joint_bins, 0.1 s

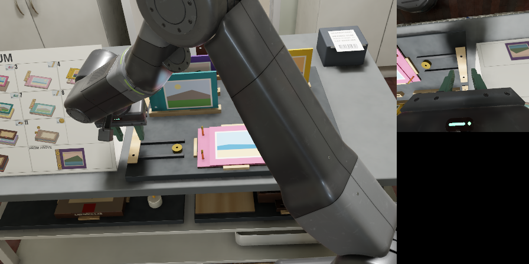R joints -57 46 81 -17 47 70, 469 421 960, 26 -1 -97, 3 100 0, 40. Torso joints 497. Base. Camera -198 222 1586, 72 4 -69, -2 -100 -8

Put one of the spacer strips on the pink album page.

128 129 129 128 126 129 93 128 128 128 128
